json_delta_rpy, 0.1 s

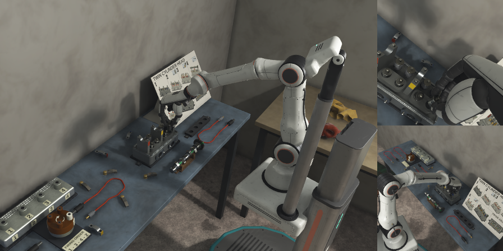R 613 133 972, -1 0 -100, 98 21 -1, 11, tips 21 50 176, 34 84 178, 9 81 178, -15 61 80, -31 59 72. Base. Camera -415 1390 2146, 48 -65 -59, -76 -64 9

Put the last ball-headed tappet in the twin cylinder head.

{"arm": {"position": {"x": -0.3, "y": -1.0, "z": -1.0}, "grip": 0.00}}
